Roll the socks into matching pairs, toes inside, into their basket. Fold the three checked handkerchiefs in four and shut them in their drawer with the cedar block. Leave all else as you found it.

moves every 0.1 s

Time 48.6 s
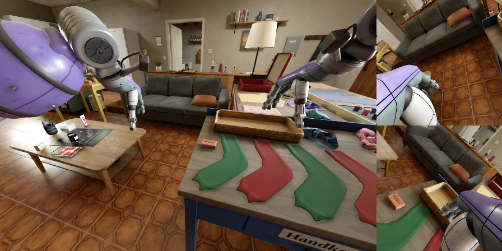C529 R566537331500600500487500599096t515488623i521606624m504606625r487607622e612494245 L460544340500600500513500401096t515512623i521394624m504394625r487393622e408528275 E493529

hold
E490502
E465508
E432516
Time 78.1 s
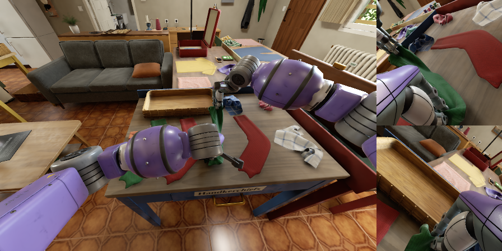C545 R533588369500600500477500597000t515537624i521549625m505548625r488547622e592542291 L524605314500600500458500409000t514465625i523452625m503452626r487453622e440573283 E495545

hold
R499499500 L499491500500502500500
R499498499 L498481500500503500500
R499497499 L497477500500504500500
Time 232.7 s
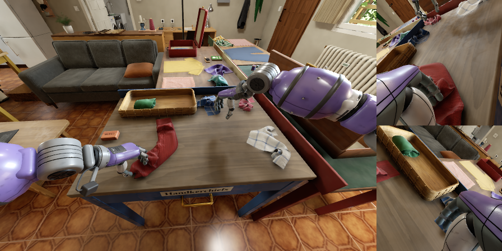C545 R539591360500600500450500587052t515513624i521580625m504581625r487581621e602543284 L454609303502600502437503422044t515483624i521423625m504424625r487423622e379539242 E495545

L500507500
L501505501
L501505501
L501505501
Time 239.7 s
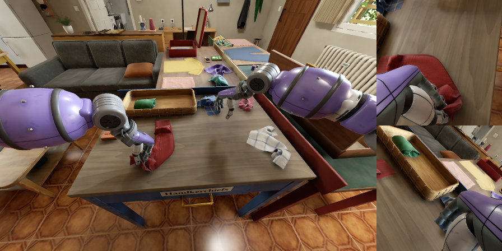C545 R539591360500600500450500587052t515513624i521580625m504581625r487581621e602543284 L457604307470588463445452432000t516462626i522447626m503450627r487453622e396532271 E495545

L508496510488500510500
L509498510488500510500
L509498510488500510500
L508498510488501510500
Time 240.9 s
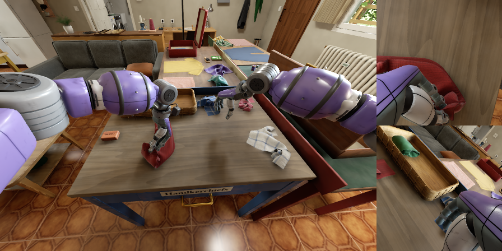C545 R539591360500600500450500587052t515513624i521580625m504581625r487581621e601543284 L467603319447554435466416459000t516463626i522448626m503450626r487453622e432534294 E495545

L508509508498500502500
L508510509499500502500
L507509508499500502500
L504505505
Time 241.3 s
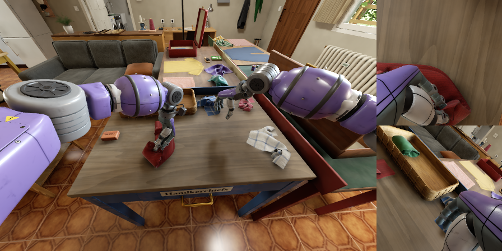C545 R539591360500600500450500587052t515513624i521580625m504581625r487581621e601543284 L470607323446550433469414461000t516463626i522448626m503450626r487453622e440538295 E495545

hold
hold
hold
hold
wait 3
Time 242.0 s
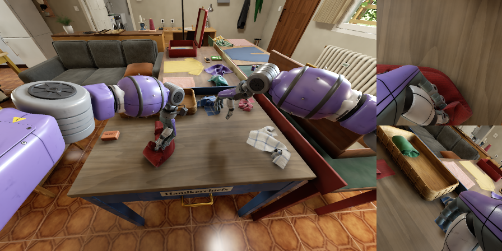C545 R539591360500600500450500587052t515513624i521580625m504581625r487581621e602543284 L470607323445550433469414461000t516463626i522448626m503450626r487453622e441539295 E495545

hold
L500500501t501480492i498509496m501506496r500498500
L501499502t500493496i498498499m501495499r499488501
L502499502t499512499i499482501m501481500r499478501
L502498501t499522499i499478500m501477500r500476500
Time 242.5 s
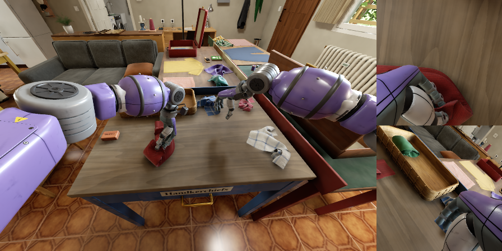C545 R539591360500600500450500587052t515513624i521580625m504581625r487581621e602543284 L471607324445550433469413461011t516465624i521438626m504440626r486438623e442539295 E495545

L501498501t499525500i500477499m501481499
L501498502t500514500i500488499m500487499r501490499
L503497504501500499500t500505500i500496500r501493499
L504495505502500498500
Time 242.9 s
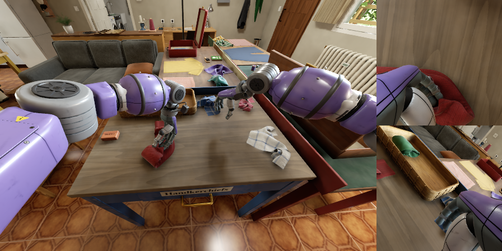C545 R539591360500600500450500587052t515513624i521580625m504581625r487581621e602543284 L472606325446551433468414460047t515485624i521422625m504423625r488423622e443538296 E495545

L504493505503500497500r500497500
L504493505503500497500
L504493505503500497500
L504493505504500497500
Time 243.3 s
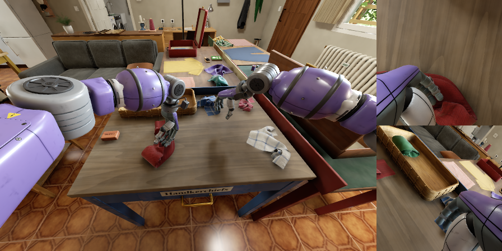C545 R539591360500600500450500587052t515513624i521580625m504581625r487581621e602543284 L474603327448557436464418456047t515485624i521422626m504422625r487421622e442536296 E495545

L501492502507500495500
L499491499510500492500
L497490497511500490500e465487492
L498490497511500490500e468487491
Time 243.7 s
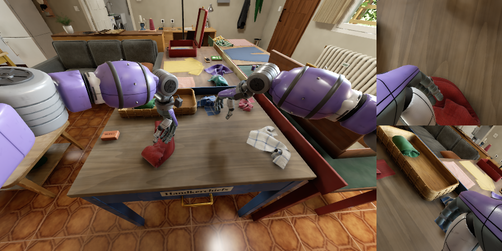C545 R539591360500600500450500587052t515513624i521580625m504581625r487581621e602543284 L474599327456571446455430445047t515485624i521423626m504422625r487421622e431532293 E495545

L498490498512500490500
L497490497512500490500
L495493494512500490500
R500500500 L493496491513500489500
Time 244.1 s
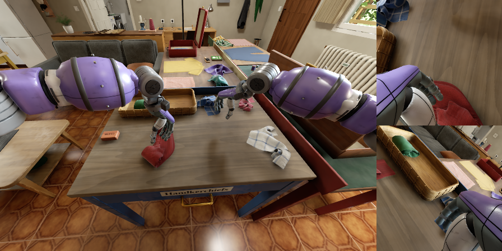C545 R539591360500600500450500587052t515513624i521580625m504581625r487581621e602543284 L473596326467586461446449434047t515485624i521423626m504422625r487421622e417528288 E495545

L492497490513499489500
L491497490513499489500
L492498490513500489500
L492498490513500489500
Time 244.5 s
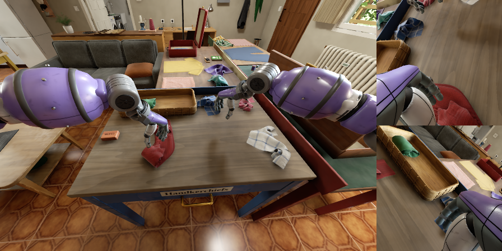C545 R539591360500600500450500587052t515513624i521580625m504581625r487581621e602543284 L470595322483596480439473425047t515485624i521423626m504422625r487421622e402530277 E495545

L491498489513500489500
L492498490512500490500
L495499494507500493500
hold
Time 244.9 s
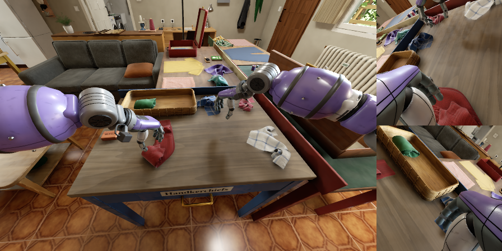C545 R539591360500600500450500587052t515513624i521580625m504581625r487581621e602543284 L467595320495600494437492422047t515485624i521423626m504422625r487421622e391533266 E495545

hold
hold
L497504496505499496500t500502500i500497500m500498500r500498500
L495507492510498492500
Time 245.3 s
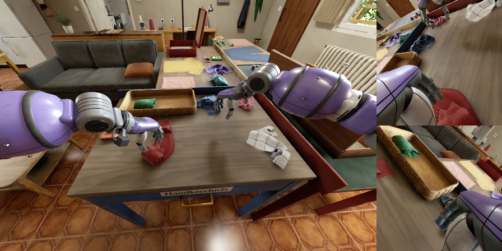C545 R539591360500600500450500587052t515513624i521580625m504581625r487581621e601543283 L467596319499600498438498422049t515485624i521421626m504421625r487421622e390534264 E495545

L493509490512498491500m500498500r500498500
L494509491513498491500
L494509492512498490500
L495509492511498491500
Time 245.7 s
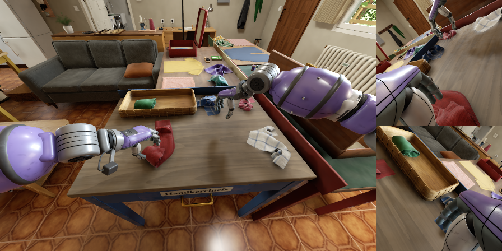C545 R539591360500600500450500587052t515513624i521580625m504581625r487581621e602543284 L465599316511598515441518421052t515486624i521420626m504420625r487419622e383540251 E495545

L496510494508499494500
L498512496504500497500
L498513498502500498500
L498513498502500499500
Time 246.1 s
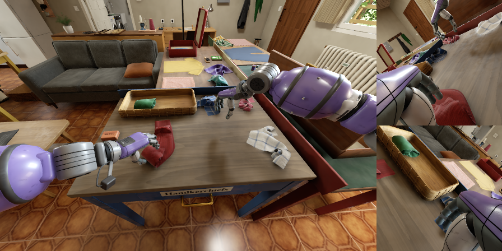C545 R539591360500600500450500587052t515513624i521580625m504581625r487581621e602543283 L464605314517596523443529423052t515486624i521420626m504420625r487419622e381545245 E495545

L498513498502500499500e500505497
L499512498e500505498
L499510498501500499500e500504498
L500507499
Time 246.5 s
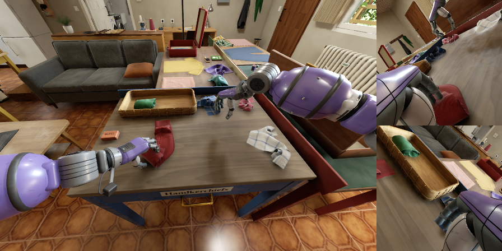C545 R539591360500600500450500587052t515513624i521580625m504581625r487581621e602543284 L463609314518595525444531423052t515486624i521420626m504420625r487419622e381547244 E495545

L500505500
L500506500
L500506500
L500505500
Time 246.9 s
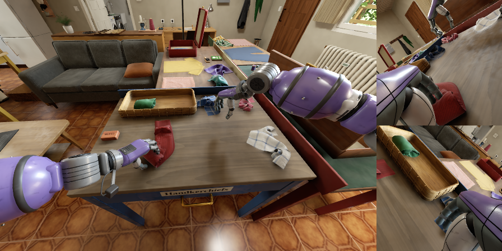C545 R539591360500600500450500587052t515513624i521580625m504581625r487581621e602543284 L464612314518595525444531423052t515486624i521420626m504420625r487419622e381549244 E495545

hold
hold
L500502501
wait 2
Lt500496500i500504500m500503500r500503500
L500503502t500495500i500505500m500505500r500505500
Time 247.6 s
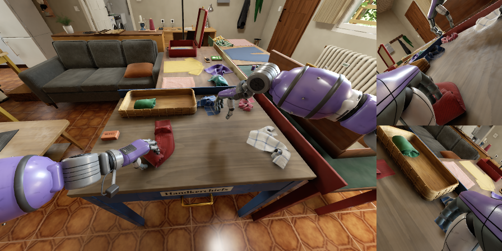C545 R539591360500600500450500587052t515513624i521580625m504581625r487581621e602543284 L464612314518595525444531423049t515486624i521421626m504421625r487421622e381549245 E495545

L501503502i500505500r500505500
Lt500496500i500506500m500505500r500505500
L501502502t500496500i500506500m500505500r500505500
L501502502i500506499m500505500r500505500
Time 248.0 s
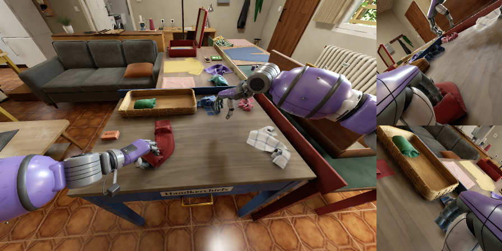C545 R539591360500600500450500587052t515513624i521580625m504581625r487581621e602543284 L464612314518595525444531423037t515480624i521429626m504428625r487427622e382549245 E495545

L501502502t500497500i500506499m500505500r500505500
L501502502t500497500i500506500m500505500r500505500
L501502502t500496500i500504500m500505500r500505500
L501502501i500504500m500505500r500505500
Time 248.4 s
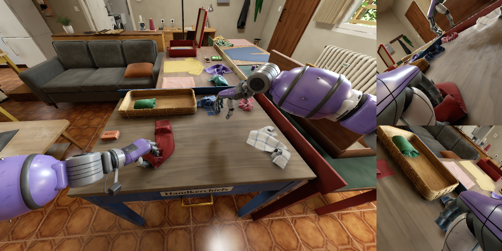C545 R539591360500600500450500587052t515513624i521580625m504581625r487581621e602543284 L464612315518595525444531423029t515477624i521434625m504433625r487432622e382549246 E495545

L501502501t500496500i500505500m500505500r500505500
L501502501t500496500m500505500r500505500
L501502502i500505500m500505500r500505500
L501502502t500496500i500505500m500505500r500506500
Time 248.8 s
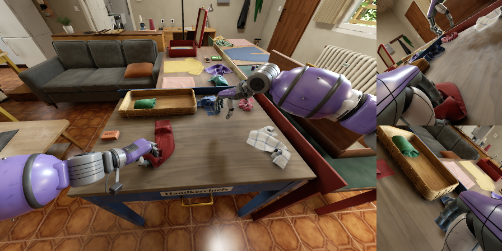C545 R539591360500600500450500587052t515513624i521580625m504581625r487581621e602543284 L465613316518595525444531423019t515473624i521439626m504439625r487439622e382550246 E495545

L501502501t500496500i500506500m500505500r500506500
L501503501t500496500i500506500m500505500r500506500
Lt500495500i500507500m500506500r500506500
L501503501t500495500i500507499m500506499r500506499
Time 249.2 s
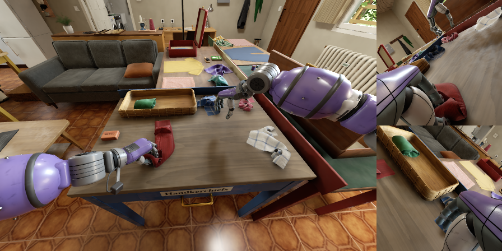C545 R539591360500600500450500587052t515513624i521580625m504581625r487581621e602543284 L465613316518595525444531424011t515471625i521444627m504444626r487446622e383550247 E495545

Lt500494500i500508498m500506499r500506499
L500503501t500498500i500508498m500507499r500506499
Lr500505500
Li499502499m501507499
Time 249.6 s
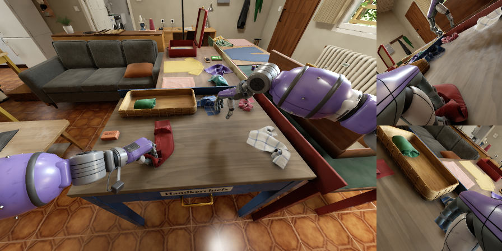C545 R539591360500600500450500587052t515513624i521580625m504581625r487581621e602543284 L465613316519595525444532424008t516472625i522448626m503448626r487451622e383550247 E495545

Lt500489498i499505498m501503498
Lt500482496i499508497m501504497
Lt501476493i499511496m500506496
L499502499498499501500t501475493i499511496m500507497
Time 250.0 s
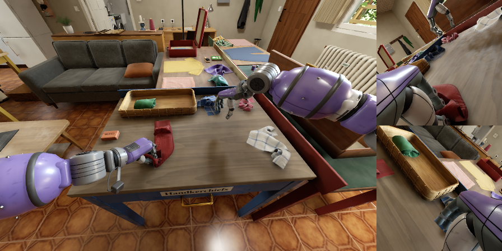C545 R539591360500600500450500587052t515513624i521580625m504581625r487581621e602543284 L465613316518595525444531423005t516470625i522450625m504449625r487452622e383550247 E495545

L500499499493498504500t501476492
L502495498489497507500i498512495m501507497
L502493497488497508500t501476492m501508497
L502491497489497508500
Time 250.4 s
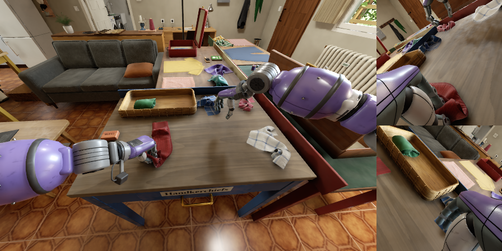C545 R539591360500600500450500587052t515513624i521580625m504581625r487581621e602543284 L465610315508599511445514418004t515469625i521449626m503450626r487452622e384546253 E495545

L502490498488497508500
L502492499488497508500
L503492501487496508500
L504493502486495508500
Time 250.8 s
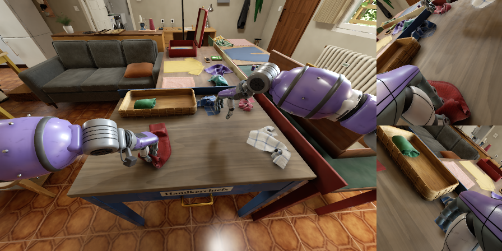C545 R539591360500600500450500587052t515513624i521580625m504581625r487581621e602543284 L466607314498600495448495415004t515469625i521449626m503450626r487452622e389541262 E495545

L504493503485495508500
L505493502485495508500
L505493502486495508500e520487524
L504493503486495508500e521487523
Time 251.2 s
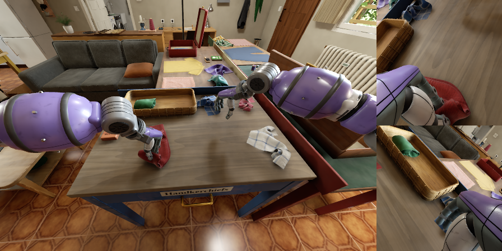C545 R539591360500600500450500587052t515513624i521580625m504581625r487581621e602543284 L468604314486595471458468415004t515469625i521449626m503450626r487452622e397536272 E495545

L504494503486495508500
L504495504486495507500
L504498506486494506500
L505502508486494505500
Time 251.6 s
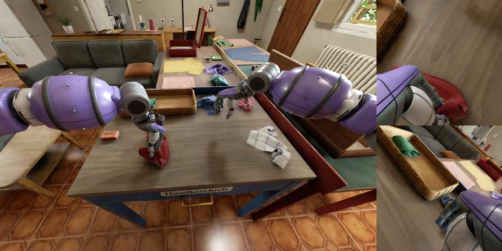C545 R539591360500600500450500587052t515513624i521580625m504581625r487581621e602543284 L469602315481586453468449420004t515469625i521450626m503450626r487452622e406533281 E495545

L505503509487495505500
L505503508488495505500
L505503508487494504500
L504503508487494504500
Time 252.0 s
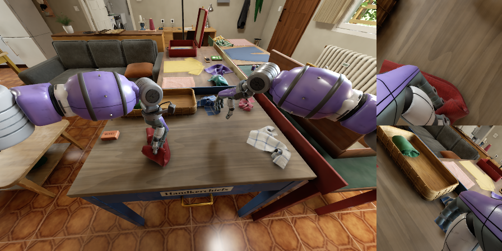C545 R539591360500600500450500587052t515513624i521580625m504581625r487581621e602543284 L471603318481571433479430432004t515469625i521450626m503450626r487452622e416535287 E495545

L504502509487494505500
L505504509488495504500
L505506508491495502500
L504508509493494502500i499513495
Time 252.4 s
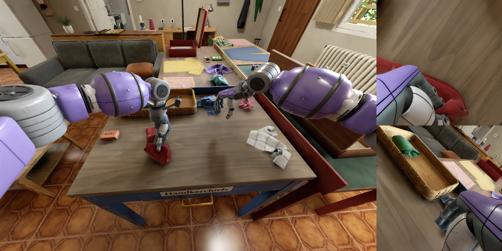C545 R539591360500600500450500587052t515513624i521580625m504581625r487581621e602543284 L473604321484558420488419443003t515469625i521450626m503450626r487452622e427538292 E495545

L503509509494494502500
L503509510494494501500
L503508510494494501500
L503507508494495501500t502475492
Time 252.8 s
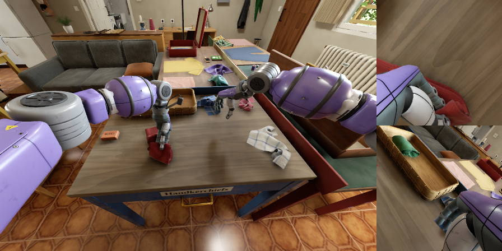C545 R539591360500600500450500587052t515513624i521580625m504581625r487581621e602543284 L475607325490551415494414449003t515469626i522451625m503451626r487452622e437543294 E495545

L502504504497497501500
hold
Li498512495
hold
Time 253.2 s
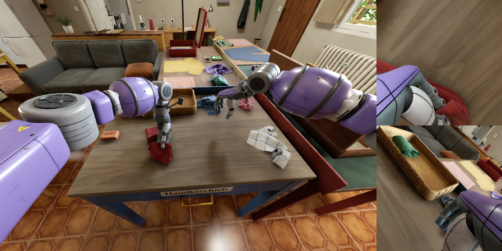C545 R539591360500600500450500587052t515513624i521580625m504581625r487581621e602543284 L475608326492549413496413452003t516469626i523451625m503451626r487452622e440544294 E495545

Lt501477493i497510496m501505497r500499500
L500499501500499500500t500490497i498497500m500493500r499488501
L499498502500498500500t499509499i499479502m500478501r499477501
L499497502501498500500t500518499i500471501m501474500r499473500
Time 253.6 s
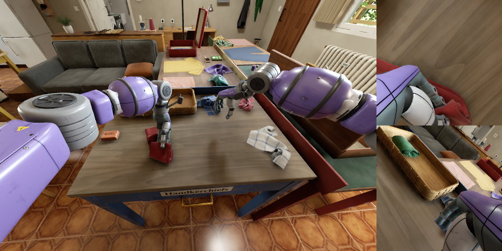C545 R539591360500600500450500587052t515513624i521580625m504581625r487581621e602543284 L475607326494549413497413451016t515471625i522441627m503437627r486437623e440544294 E495545

L499498502501498500500t500522499i499471499m501479499r501482499
L499498502500497500500t500514499m501486498r502490499
L499498503500497500500t500505499i499493498m500489499r501492499
L499499503501498500500m500490500
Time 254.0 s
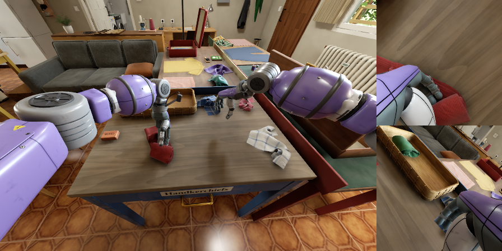C545 R539591360500600500450500587052t515513624i521580625m504581625r487581621e602543284 L475606327497550413499413450053t515488624i521419625m504422625r487420622e439543294 E495545

L499498503501498500500t500499500m500491500
L499496505503499499500m500492500r500499500
L498494506504500499500e496491501
L498493507504500500500i500500501
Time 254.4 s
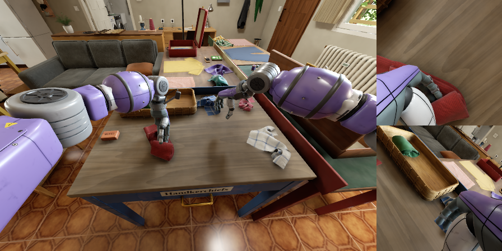C545 R539591360500600500450500587052t515513624i521580625m504581625r487581621e602543284 L475605329498553415499415447056t515488624i521418625m504415625r487418622e438541294 E495545

L498492508505500500500m499498501
L499493507505500500500m500503500
L499492506506500500500m500505501
L499491502510500500500m500505500
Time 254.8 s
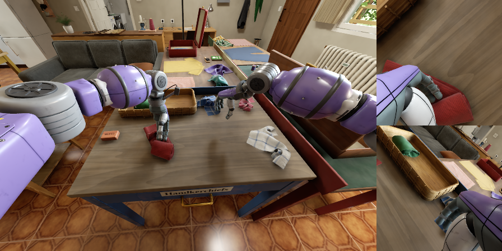C545 R539591360500600500450500587052t515513624i521580625m504581625r487581621e602543283 L474602333498561421499421439055t515488624i520418626m504417625r487418622e436538294 E495545

L499490498513500500500
L499489496515500500500
L500489496515500499500
L500489497514500499500
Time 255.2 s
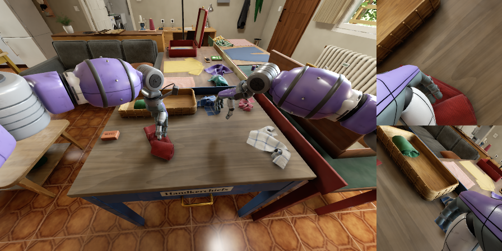C545 R539591360500600500450500587052t515513624i521580625m504581625r487581621e602543284 L474598332498575434498434425054t515488624i520418626m504418625r487418622e423532291 E495545

L500491496514500500500
L500494493514500500500
L500496491513501499500e480492489
L499496491513501499500e483491490
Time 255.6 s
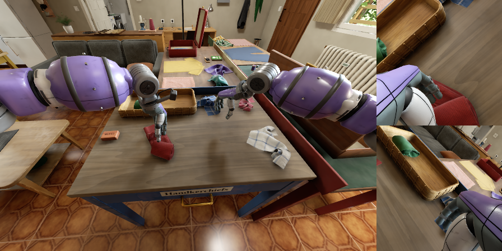C545 R539591360500600500450500587052t515513624i521580625m504581625r487581621e602543284 L474595329498589454497454411054t515488624i520418626m504418625r487418622e414528286 E495545

L499497491513501499500
L500497491513501499500
L500497491513501500500
L500497491514501500500
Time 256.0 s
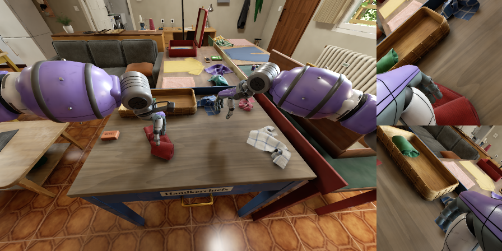C545 R539591360500600500450500587052t515513624i521580625m504581625r487581621e602543284 L474594326498596473496473404054t515488624i520418626m504418625r487418622e407526282 E495545

L500497491514501499500
L500498490513501499500
L500498492511500499500
L500499496
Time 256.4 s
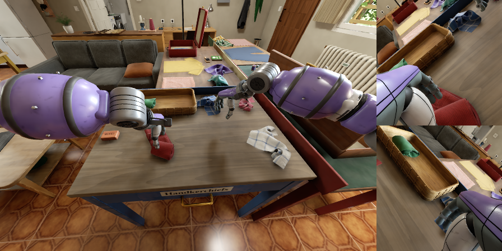C545 R539591360500600500450500587052t515513624i521580625m504581625r487581621e602543284 L474593324500600490495490401054t515488624i520418626m504418625r487418622e403527278 E495545

L500500499501500500500
hold
hold
L500503498505504499500e496500496
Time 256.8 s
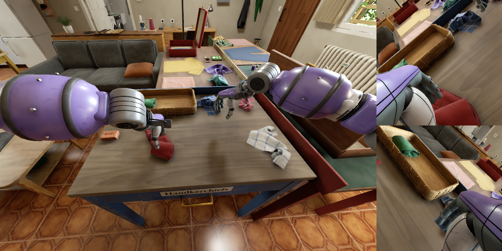C545 R539591360500600500450500587052t515513624i521580625m504581625r487581621e602543284 L474593323500600492494492400054t515488624i520418626m504418625r487418622e402527278 E495545

L499506497510507499500
L499507496511508498500
L500508495511509497500
L500507496511509498500
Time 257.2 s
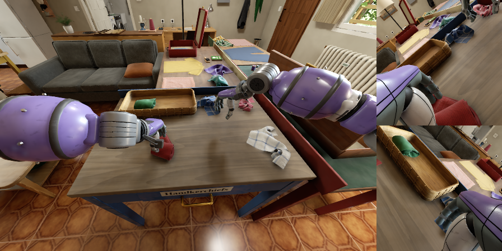C545 R539591360500600500450500587052t515513624i521580625m504581625r487581621e602543284 L474597322503600509481509402054t515488624i520418626m504418625r487418622e398531273 E495545

L499508496511508498500
L499508496512508498500
L499508496511508497500
L499510497508505498500
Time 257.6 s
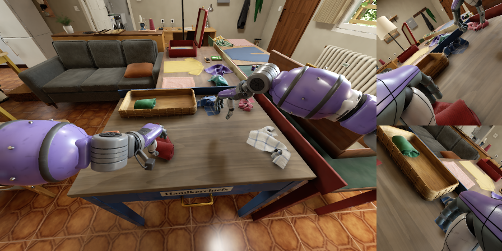C545 R539591360500600500450500587052t515513624i521580625m504581625r487581621e602543284 L473600321508597525471526408054t515488624i520418626m504418625r487418622e393537268 E495545

L499512497505502498500
L499513498504500499500
L499513498504500499500
L500513497503500499500e500510498
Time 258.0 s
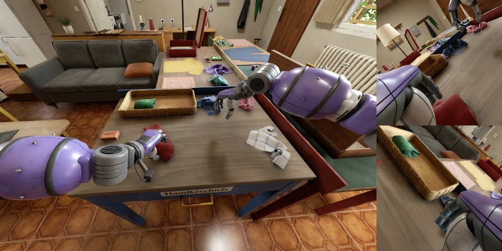C545 R539591360500600500450500587052t515513624i521580625m504581625r487581621e602543284 L473605321509595530470531410054t515488624i520418626m504418625r487418622e391543265 E495545

L500513497503500498500e500509498
L500511499
L499508500501500500500
L500506500
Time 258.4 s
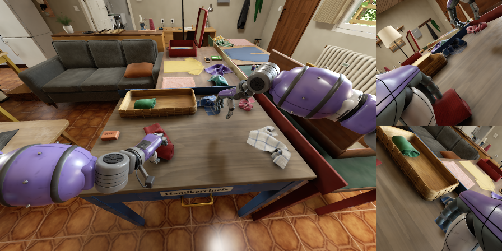C545 R539591360500600500450500587052t515513624i521580625m504581625r487581621e602543284 L473609320510594533471535411054t515488624i520418626m504418625r487418622e392546264 E495545

L500506500
L500506500
L500505500
hold
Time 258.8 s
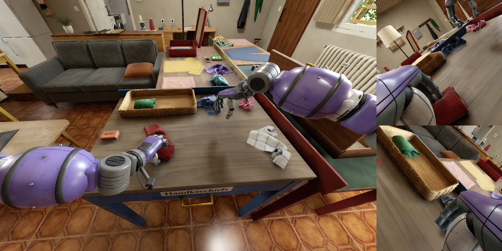C545 R539591360500600500450500587052t515513624i521580625m504581625r487581621e602543284 L473611320510594533471534411054t515487624i520418626m504418625r487418622e392548264 E495545

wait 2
L500502501t500497500i501503499m500503500r500503500
Lt500495500i501505499m500505500r500505500
L500502502i500505500r500505500
L501502502t500496500i500505500m500505500r500505500
